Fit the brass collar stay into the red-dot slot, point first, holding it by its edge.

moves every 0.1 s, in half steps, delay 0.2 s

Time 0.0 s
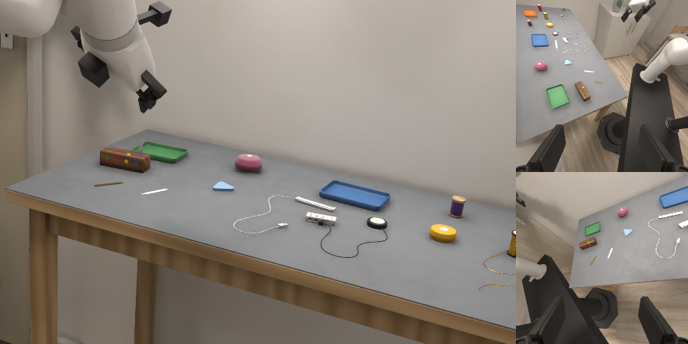C519 R454566524501568574584540462089e347516472 L400558646538563433425479438089e288514628

hold
Re501504485
Re503510461
Re504518441
R500500500500500500460e507522433
R496506512499502498460e498524449
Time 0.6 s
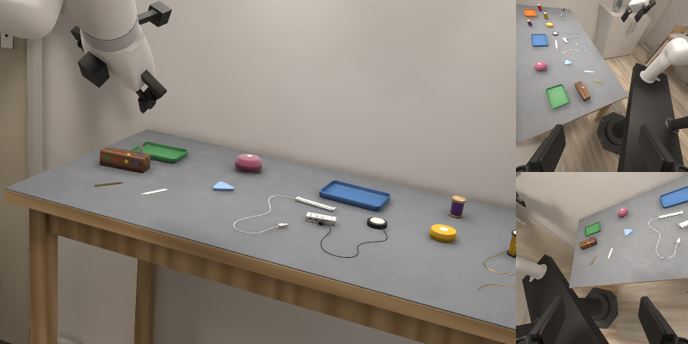C519 R454566524501568574584540462089e347517469 L400558646538563433425479438089e288514628

R488514530499506496460
R477526553499510492460
R472534570498514490461
R467546585500516487500
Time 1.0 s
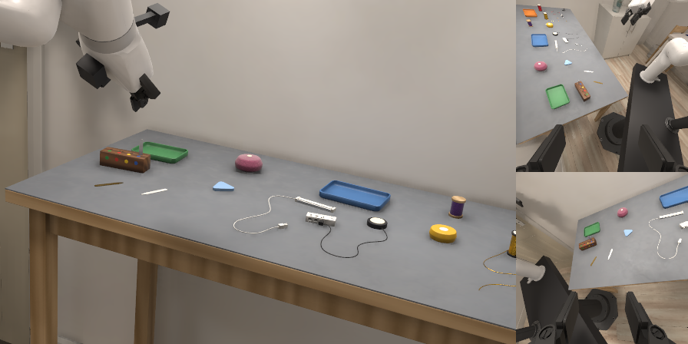C519 R453567526502568573583539461061e347520459 L400558646538563433425479438089e288514628

R463554597498520484500
R458560599498522482500
R459564598498524482500
R461568597499526481500
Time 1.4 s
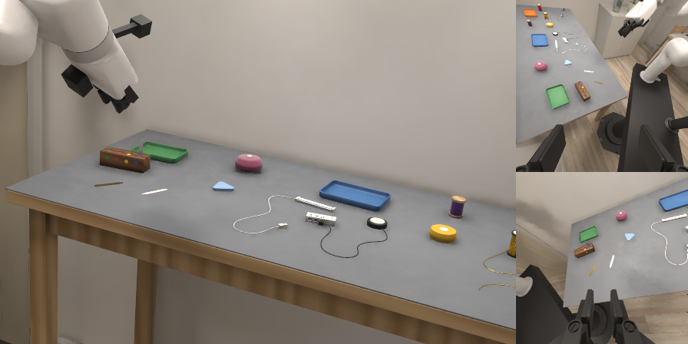C519 R446576544516568571582531452022e341525458 L400558646538563433425479438089e288514628

R464572594499526479500e614434492
R465572585499526479500e684400526
R469574573497526480500e719390585
R471578566496530478500e687406666
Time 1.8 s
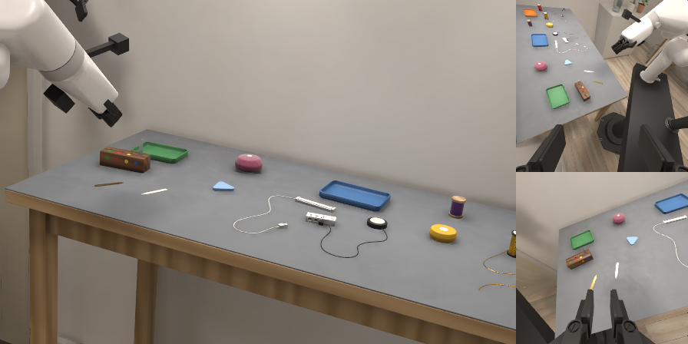C519 R440588562535566567576521439022e349522454 L400558646538563433425479437089e288514628

R473580565497532474500e612438746
R472582568498532471500
R478584555498530473500
R484580538498526477500
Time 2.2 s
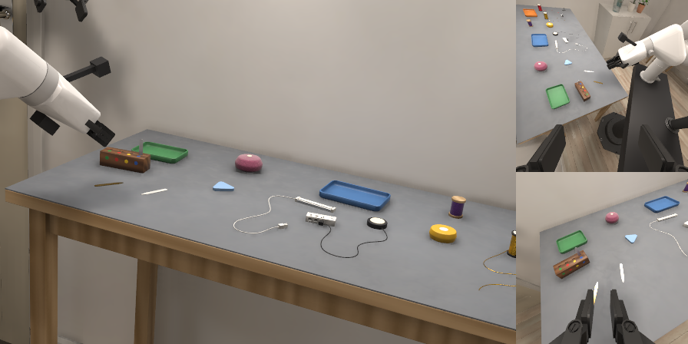C519 R435602574555562556565510425022e382505478 L400558646538563433425479437089e288514628

R491568522498520482500
R496554512500514487500
R500538506
R501524502
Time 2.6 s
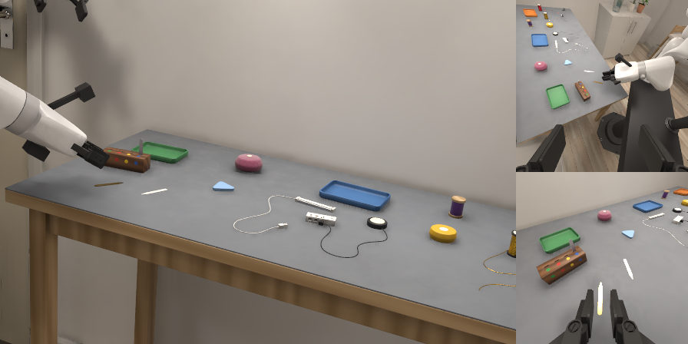C519 R432616581570555546554501416022e382511519 L400558646538563433425479437089e288514628

R501512502499500498500
hold
hold
hold
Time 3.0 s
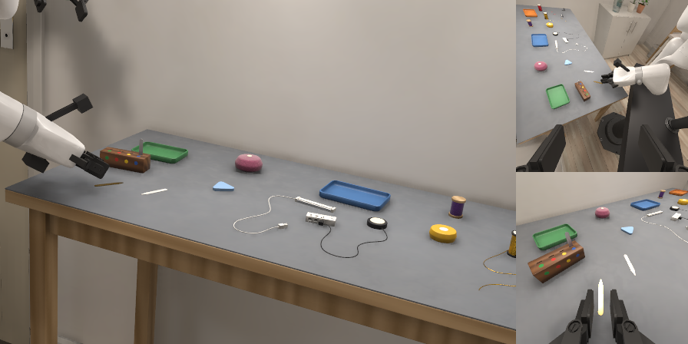C519 R432620581572553544552500415022e382516529 L400558646538563433425479437089e288514628

hold
R501504502
R503508503
R503512503
R505512502
R503512503
